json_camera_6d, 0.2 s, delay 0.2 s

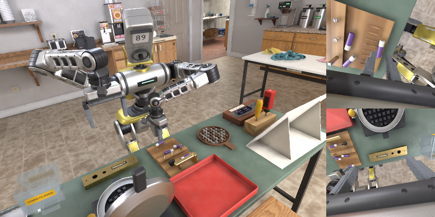R -191 34 680, 8 88 47, -85 30 -43, 110. L -24 142 1009, 8 88 47, -59 -34 74, 22. Base. Camera 671, -8 -88 -47
{"right": {"position": [-0.191, 0.034, 0.680], "rotation": [0.524, 0.367, -0.769, -0.848, 0.305, -0.433], "gripper": 0.110}, "left": {"position": [-0.024, 0.142, 1.009], "rotation": [-0.806, 0.331, -0.490, -0.586, -0.341, 0.735], "gripper": 0.022}, "base": [0.000, 0.000, 0.000]}

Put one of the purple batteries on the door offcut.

{"right": {"position": [-0.191, 0.034, 0.680], "rotation": [0.524, 0.367, -0.769, -0.848, 0.305, -0.433], "gripper": 0.110}, "left": {"position": [-0.020, 0.171, 1.024], "rotation": [-0.806, 0.332, -0.491, -0.587, -0.341, 0.734], "gripper": 0.022}, "base": [0.000, 0.000, 0.000]}
